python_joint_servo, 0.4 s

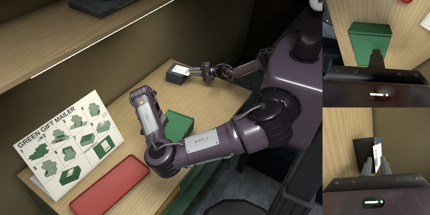R joints 26 44 -60 30 28 38 -11, 616 -510 80, 95 22 -22, 22 1 98, 22. L joints 60 33 -70 86 -75 -13 45, 512 70 165, 5 -33 -94, 100 4 4, 0. Torso joints 875. Base. Camera 64 793 1076, 37 -63 -68, -87 -50 -1
right.servo_j([0.456, 0.774, -1.044, 0.532, 0.484, 0.669, -0.199])
right.gripper.move(0.022)
left.servo_j([1.056, 0.581, -1.216, 1.497, -1.302, -0.230, 0.782])
left.gripper.move(0.000)
torso.move(0.875)
base.move(0.000, 0.000, 0.000)

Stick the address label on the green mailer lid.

right.servo_j([0.471, 0.760, -1.045, 0.511, 0.471, 0.675, -0.204])
right.gripper.move(0.003)
left.servo_j([1.056, 0.580, -1.216, 1.495, -1.302, -0.229, 0.781])
